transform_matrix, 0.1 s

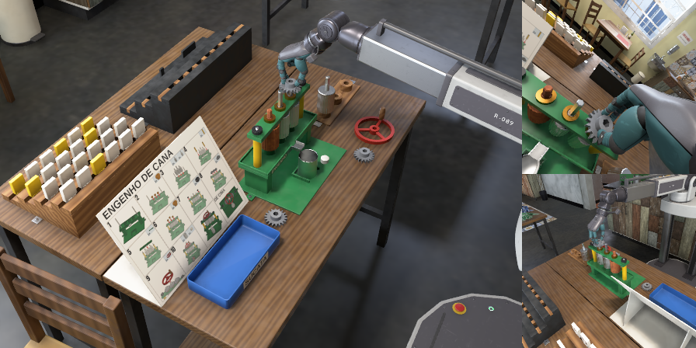R 840 -84 281, -1 0 -100, 100 -3 -1, 23, tips 15 28 122, 24 66 123, 6 66 123, -8 28 66, -17 30 57. Base. Camera 215 1208 1324, 35 -62 -70, -87 -49 0
matrix: 0.027 1.000 -0.006 0.840 1.000 -0.027 0.001 -0.084 0.001 -0.006 -1.000 0.281; gripper: 0.023; thumb: 0.015 0.028 0.122; index: 0.024 0.066 0.123; middle: 0.006 0.066 0.123; ring: -0.008 0.028 0.066; little: -0.017 0.030 0.057
base: 0.000 0.000 0.000

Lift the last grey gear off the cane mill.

matrix: 0.027 1.000 -0.005 0.841 1.000 -0.027 0.001 -0.085 0.000 -0.005 -1.000 0.294; gripper: 0.008; thumb: 0.017 0.053 0.112; index: 0.021 0.052 0.119; middle: 0.006 0.053 0.117; ring: -0.008 0.028 0.063; little: -0.016 0.030 0.057
